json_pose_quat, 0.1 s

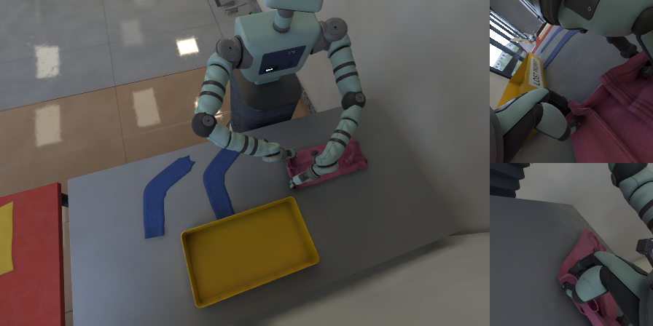R 448 -50 12, 0 9 -100, 3 100 9, 2, tips 14 35 101, 17 49 103, 3 51 103. L 579 -55 12, 7 8 -99, -7 99 8, 3, tips 13 -35 101, 18 -51 104, 3 -52 104. Base. Camera 790 -418 998, -36 16 -92, 31 95 4
{"right": {"position": [0.448, -0.050, 0.012], "rotation": [0.002, -0.015, -0.999, -0.045], "gripper": 0.002, "thumb": [0.014, 0.035, 0.101], "index": [0.017, 0.049, 0.103], "middle": [0.003, 0.051, 0.103]}, "left": {"position": [0.579, -0.055, 0.012], "rotation": [0.034, -0.036, 0.998, 0.040], "gripper": 0.003, "thumb": [0.013, -0.035, 0.101], "index": [0.018, -0.051, 0.104], "middle": [0.003, -0.052, 0.104]}, "base": [0.000, 0.000, 0.000]}

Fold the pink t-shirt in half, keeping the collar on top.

{"right": {"position": [0.448, -0.048, 0.010], "rotation": [0.003, -0.015, -0.999, -0.044], "gripper": 0.000, "thumb": [0.015, 0.044, 0.098], "index": [0.017, 0.040, 0.101], "middle": [0.003, 0.048, 0.103]}, "left": {"position": [0.579, -0.052, 0.009], "rotation": [0.035, -0.036, 0.998, 0.042], "gripper": 0.000, "thumb": [0.014, -0.044, 0.098], "index": [0.017, -0.041, 0.101], "middle": [0.004, -0.046, 0.102]}}
